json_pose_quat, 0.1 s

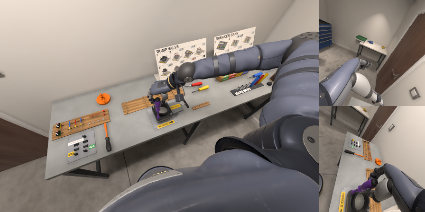R 437 -150 1117, 2 2 -100, 51 86 3, 21, tips 14 28 124, 24 65 125, 7 64 125, -10 43 56, -22 42 51. L 398 404 1463, 74 40 -54, 48 -88 0, 96, tips 15 12 123, 21 -106 124, 4 -106 125, -13 -107 122, -28 -104 102. Base. Head -22 57. Camera 114 -26 1615, 50 -21 -84, -38 -92 0
{"right": {"position": [0.437, -0.150, 1.117], "rotation": [0.008, 0.265, 0.964, 0.013], "gripper": 0.021, "thumb": [0.014, 0.028, 0.124], "index": [0.024, 0.065, 0.125], "middle": [0.007, 0.064, 0.125], "ring": [-0.010, 0.043, 0.056], "little": [-0.022, 0.042, 0.051]}, "left": {"position": [0.398, 0.404, 1.463], "rotation": [0.119, -0.850, -0.217, -0.465], "gripper": 0.096, "thumb": [0.015, 0.012, 0.123], "index": [0.021, -0.106, 0.124], "middle": [0.004, -0.106, 0.125], "ring": [-0.013, -0.107, 0.122], "little": [-0.028, -0.104, 0.102]}, "base": [0.000, 0.000, 0.000], "head": [-0.390, 1.000]}

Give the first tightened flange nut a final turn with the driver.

{"right": {"position": [0.436, -0.152, 1.112], "rotation": [0.008, 0.343, 0.939, 0.008], "gripper": 0.006, "thumb": [0.019, 0.054, 0.114], "index": [0.021, 0.050, 0.119], "middle": [0.005, 0.052, 0.121], "little": [-0.021, 0.041, 0.051]}, "head": [-0.388, 0.998]}
